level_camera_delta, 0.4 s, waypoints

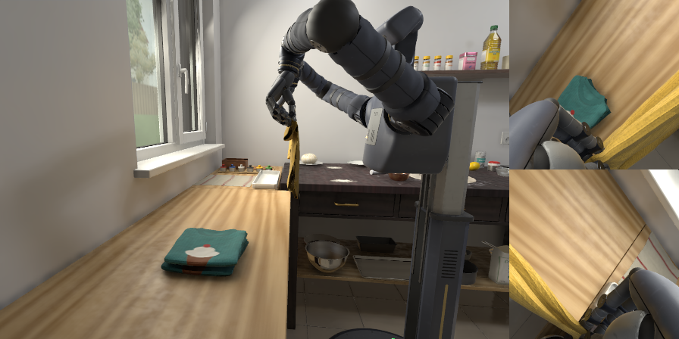R 156 -1 1230, 47 87 15, -88 45 14, 0, tips 15 37 125, 21 52 126, 1 52 127, -13 47 122, -28 49 110. L 102 4 854, 40 88 -26, 89 -44 -14, 0, tips 16 -38 125, 22 -53 126, 5 -51 127, -13 -47 122, -28 -49 109. Base. Camera 1206, 0 17 99, 100 0 0

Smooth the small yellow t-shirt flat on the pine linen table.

R513487499499498501499t506541477i497474487m504487493r500500500l500501500 L517483498499498501500t505459478i497523489m500515492r500500500l500500500
